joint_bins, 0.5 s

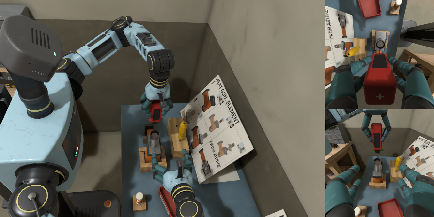R joints 79 69 -82 114 150 -53 16, 417 -81 287, -8 94 -34, 100 8 0, 84, tips 19 -50 131, 19 50 131, -19 50 131, -19 -50 131. L joints 113 40 -86 112 113 -100 80, 389 111 315, 0 1 -100, -100 -10 0, 32, tips 19 24 130, 19 -24 130, -19 -26 131, -19 25 130. Torso joints 735. Base. Camera 291 -455 946, 14 66 -73, 99 -12 9

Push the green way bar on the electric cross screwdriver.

127 129 129 129 128 129 128 191 128 128 128 128 128 128 128 128 128 128 128 128 127 128 128 129 127 129 128 39 128 128 128 128 128 128 128 128 128 128 128 128 128 128 128 128
